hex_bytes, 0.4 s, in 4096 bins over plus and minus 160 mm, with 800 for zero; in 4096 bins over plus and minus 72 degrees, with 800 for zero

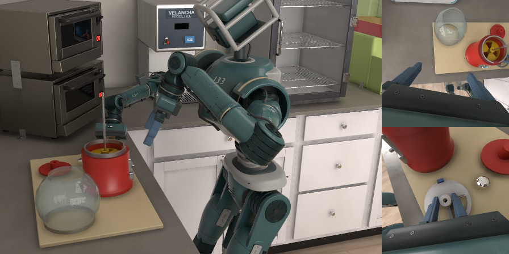R -282 726 1662, -3 77 -64, -100 0 4, 30. L -104 481 1267, -43 90 -3, -6 0 100, 110. Base. Camera 1672, 1 34 94, 100 -2 0

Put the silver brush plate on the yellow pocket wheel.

800800800800800800887800800800800800800000800800800
